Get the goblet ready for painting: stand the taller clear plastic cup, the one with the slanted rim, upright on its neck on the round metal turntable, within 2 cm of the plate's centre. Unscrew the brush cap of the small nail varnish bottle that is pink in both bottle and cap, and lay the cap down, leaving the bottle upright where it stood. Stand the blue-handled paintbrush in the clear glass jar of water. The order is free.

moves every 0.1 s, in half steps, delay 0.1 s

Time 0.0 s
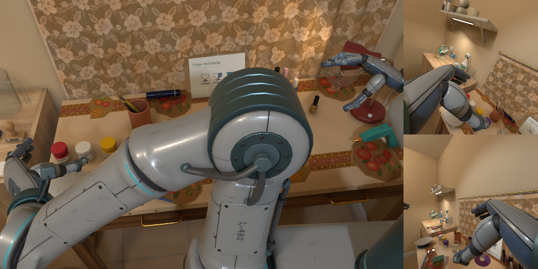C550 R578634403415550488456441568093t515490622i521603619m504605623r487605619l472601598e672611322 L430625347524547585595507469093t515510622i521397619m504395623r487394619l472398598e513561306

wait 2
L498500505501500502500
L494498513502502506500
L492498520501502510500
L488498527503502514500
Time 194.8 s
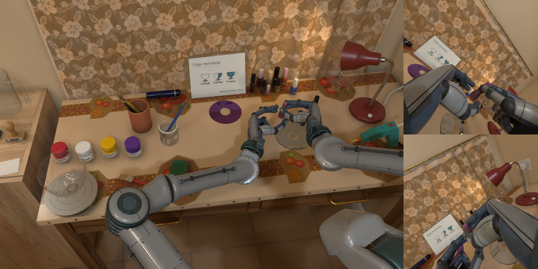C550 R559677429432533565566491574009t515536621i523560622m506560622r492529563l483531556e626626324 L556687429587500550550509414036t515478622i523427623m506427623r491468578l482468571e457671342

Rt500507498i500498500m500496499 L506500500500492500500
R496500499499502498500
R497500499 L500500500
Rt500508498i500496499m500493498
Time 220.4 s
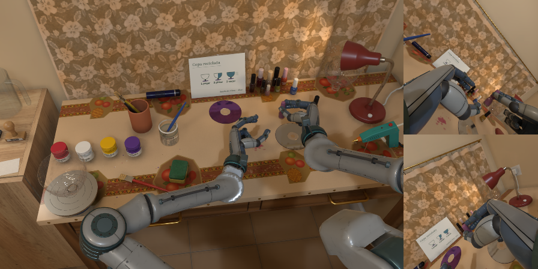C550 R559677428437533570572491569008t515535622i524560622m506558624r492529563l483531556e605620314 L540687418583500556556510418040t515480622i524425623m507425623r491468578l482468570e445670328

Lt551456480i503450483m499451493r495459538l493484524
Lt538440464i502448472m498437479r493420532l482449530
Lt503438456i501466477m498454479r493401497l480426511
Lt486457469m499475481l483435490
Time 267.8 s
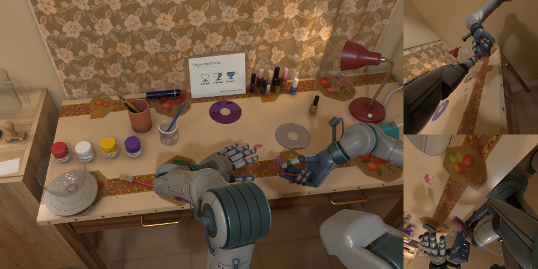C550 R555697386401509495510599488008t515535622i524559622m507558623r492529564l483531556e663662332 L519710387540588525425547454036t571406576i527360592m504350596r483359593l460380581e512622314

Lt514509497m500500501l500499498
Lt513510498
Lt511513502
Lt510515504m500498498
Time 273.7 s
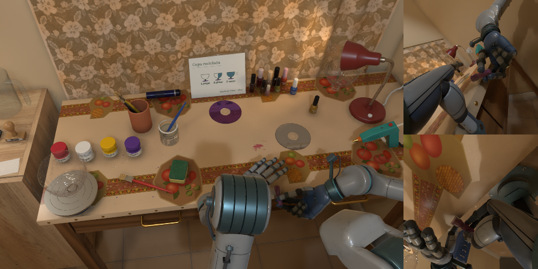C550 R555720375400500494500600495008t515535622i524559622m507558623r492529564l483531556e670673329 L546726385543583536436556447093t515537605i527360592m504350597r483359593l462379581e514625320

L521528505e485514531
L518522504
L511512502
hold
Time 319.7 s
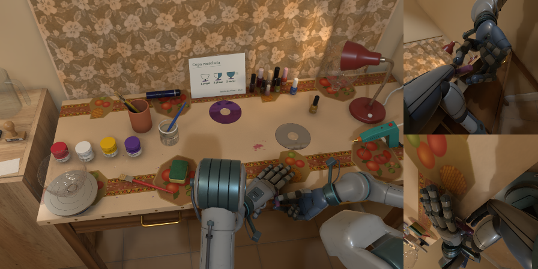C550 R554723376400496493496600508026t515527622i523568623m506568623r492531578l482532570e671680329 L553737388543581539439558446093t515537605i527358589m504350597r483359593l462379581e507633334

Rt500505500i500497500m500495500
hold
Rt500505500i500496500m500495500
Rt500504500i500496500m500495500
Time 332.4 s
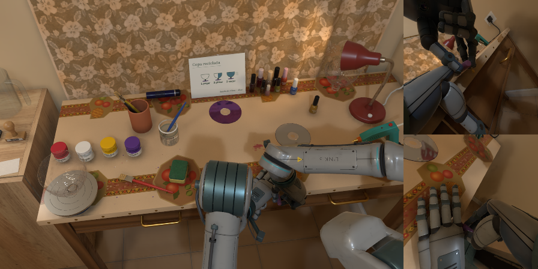C550 R554720376470595498595530504007t516534622i524557622m507556623r492529564l483531557e613633339 L552738388538584538442554439093t515537605i526349574m504350597r483359593l462379581e509631332

Rt506532484i496482493m497476485
Rt505528488i496485495m498479487
Rt505525489i497487495m498480488
Rt504523491i498489496m498482489
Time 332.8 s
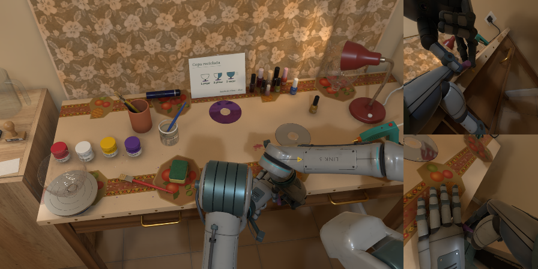C550 R554720376470595498595530504008t516534622i523557622m507556623r492529564l483531557e613633339 L552738388538584538442554439093t515537605i526349574m504350597r483359593l462379581e509631332

Rt504522492i499490497m499483490 Li500500501
Rt504520493i498491497m499484491 L503534503
Ri498492497 L503524503499502504500
Rt503519493 L503516503
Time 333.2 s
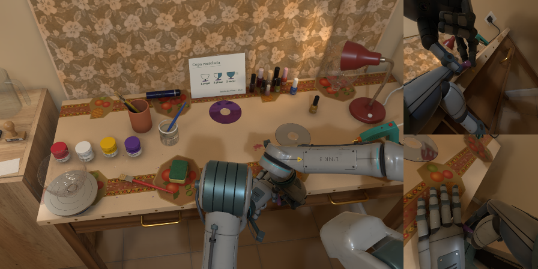C550 R554720376470595498595530504008t515533623i523557622m505556623r492529564l483531557e613633339 L552738388538584538442554439093t515537605i527349574m504350597r483359593l462379581e509631332

Rm501485492 L501506504501500502500
R501500502i499493498m501486492 L501498504502500499500i500500501
L501492504504500499500
R501502502i499494498m503488493 L496486501504500499500
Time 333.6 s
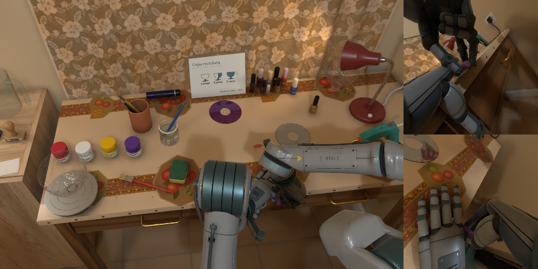C550 R554720376469595498595531504008t514532623i523556621m502554622r492529564l483531557e614633339 L552737388539584539442555440093t515537605i527349574m504350597r483359593l462379581e509631332

L482486496
Rt503520493m501489494 L480494496
hold
L500502500
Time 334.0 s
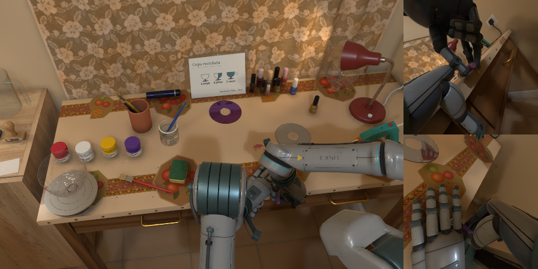C550 R554720377469595498595531504008t516531623i523556621m505554622r492529564l483531557e614633339 L550734388539583540442556441093t515537605i527349575m504350597r483359593l462379581e506629330

R500500500 L500500500
R500500500t501520492 L490498497
L475498494
L456496490
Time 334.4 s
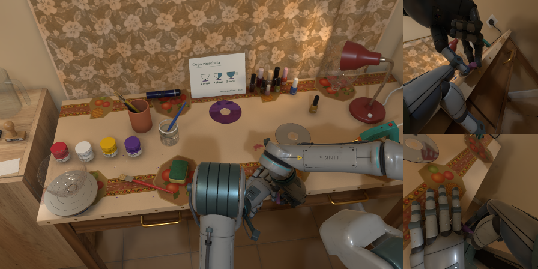C550 R554720377469595498595531504008t515531623i523556622m504553622r492529564l483531557e614633339 L549734387539583540442556441093t515537605i527349575m504350597r483359593l462379581e506629329

L438492485
R506498500 L422484482500502500500
R518492502499500503500 L414476483500504500500
R521480505498500511500 L417462486498510501500
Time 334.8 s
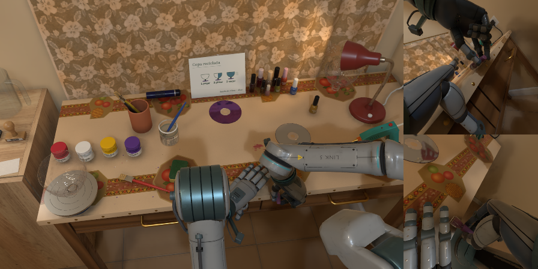C550 R554719377469595498595531504008t515531623i523556621m504553622r492529564l483531557e614633339 L536732385540583540442556441093t515537605i527349575m504350597r483359593l462379581e497627325

R518470509497500522500t500520493m502490495 L427446491498516501500e479478444
R514462510493502530500 L449436499498518501500
R511460513491502530500 L472432505498520501500
R508464516487504530500i499495498m498492495 L486444507501518502500
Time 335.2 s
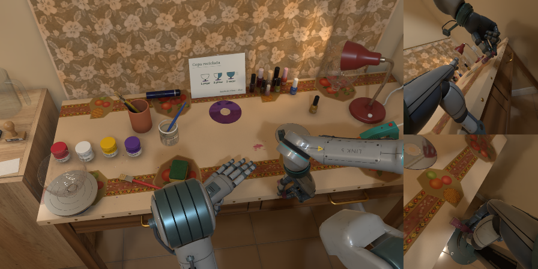C550 R558713378456589495589545502008t515531623i523556621m507554622r492529564l483531557e626634337 L521721382544583536436556447093t515537605i527349575m504350597r483359593l462379581e491623314

R503466516482504527500 L492460507500512500500
R500472517479506524500t500521492m498491496 L496478506
R496476518476506521500 L499492503500502500500
R494480519473506520500i499492498m500489495
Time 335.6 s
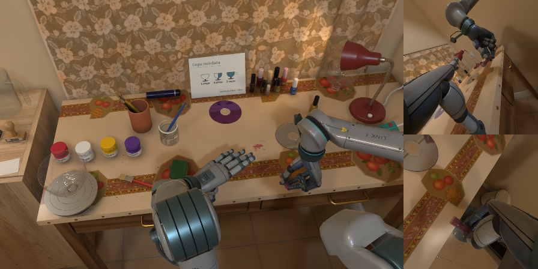C550 R558705381438577487578562493009t515533623i522558622m505555622r492529564l483531557e636639338 L519712384546583531432556454093t515537605i527349575m504350597r483359593l462379581e493621309

R493480517472506518500
R495482516472508518500
R493482517472508518500
R493480517472506518500
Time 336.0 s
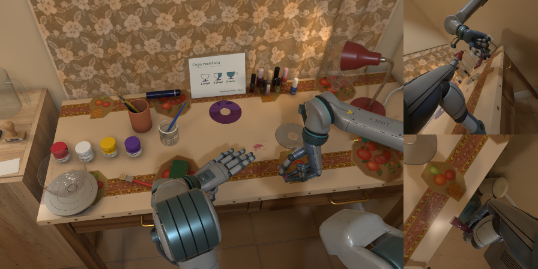C550 R556700385427564476568569475008t515533623i522557622m506555623r492529564l483531557e636644343 L519712384546583531431556454093t515537605i527349575m504350597r483359593l462379581e493621309

R493480517473506520500
R495482516473508520500
R495484516474506517500
R494486513477506514500
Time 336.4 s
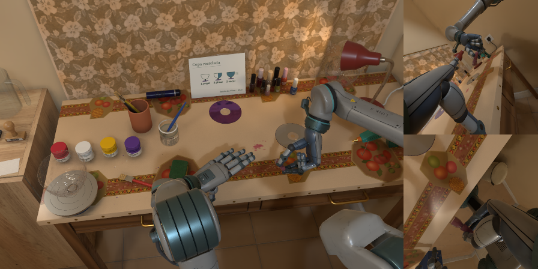C550 R555695388417547468556571457008t515533623i522557622m506555623r492529564l483531557e635649348 L519712384546583531431556454093t515537605i527349575m504350597r483359593l462379581e493621309

R494488508483504512500
R499492504490502508500t499519493i500493498
R501498502
hold
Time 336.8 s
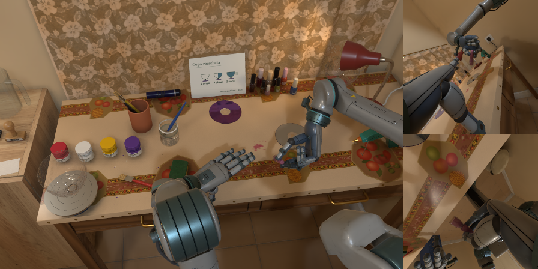C550 R554692390413535465549569446008t515533623i523557622m506555623r492529564l483531557e634653351 L519712384546583531431556454093t515537605i527349575m504350597r483359593l462379581e493621309

hold
hold
Li500500501
Lt500497504i499506512m500503504r500503503
Lt502490511i499521529m501515514r500523518l501508509
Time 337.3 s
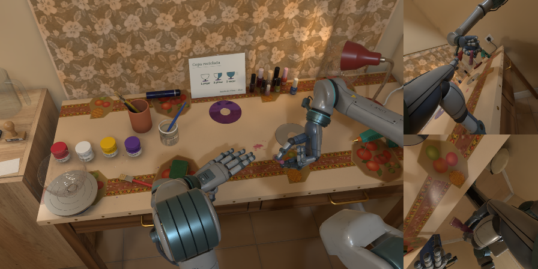C550 R554692390413535465549569446008t514533623i524557622m506555623r492529564l483531557e634653351 L519712384547583531431556454093t515537605i527349575m504350597r483359593l462379581e493621309

Lt502481515i498535537m502527521r504575521l507540522
Lt502478512i498535529m502538520r507597493l516574508
Lm501529512r507577470l517572483
Li499514507m500517505r504535469l512544473
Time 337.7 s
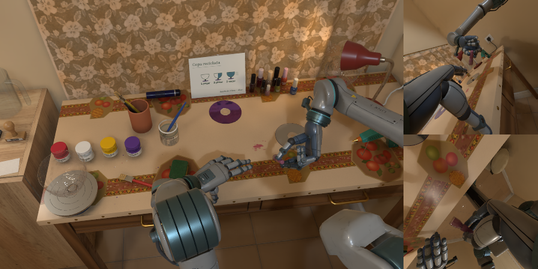C550 R554692390413535465549569446008t514533623i524557622m506555623r492529564l483531557e634653351 L519712384547583531431556454093t517520619i524382612m506378618r487431615l469422603e493621309

Lt499497501i500507503m500506501l505515481
hold
Rt500520492m499490495 L502496499t498491499i500509503m500509500r501503493l502503494e516498503
L509484501t499487499i500511503m500512499l501502495e554496504
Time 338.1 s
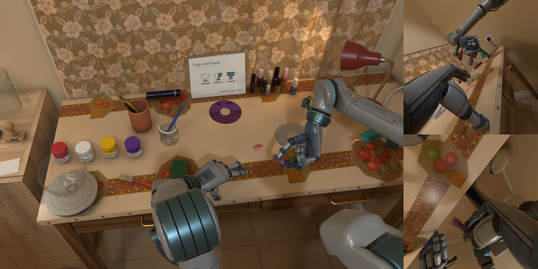C550 R554692390413535465549569446008t514533623i524557622m506555623r492529564l483531557e634653351 L519712384547583531431556454093t516511623i524396619m506395623r491466584l481466576e493621309

L520470504497502499500i500511503m500511500e582496505
L533456510494506494500t500489500i500510502m500511500e580500504
L537454517492508488500t500489500i500512501m500512500e554504509
L535468522487512481500t500490500i500514500m500512500e513508525
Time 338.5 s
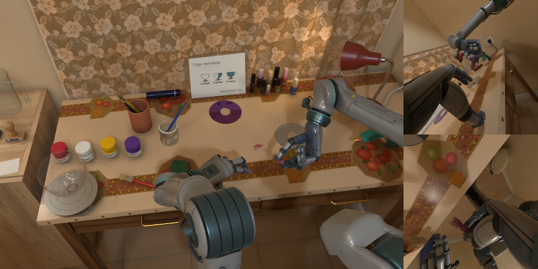C550 R554692390413535465549569446008t514533623i524557622m505555623r492529564l483531557e634653351 L523705384549583529431556454073t515497622i524409623m506409623r492469579l482468571e507620310

L529482524483516476500t500493500i500511500m500512500e480512539
L528486526481516475500t500495500m500507500e469516545
L528488526481516475500t500495500i500505500m500505500
L530488526483516476500t499493500m500504500
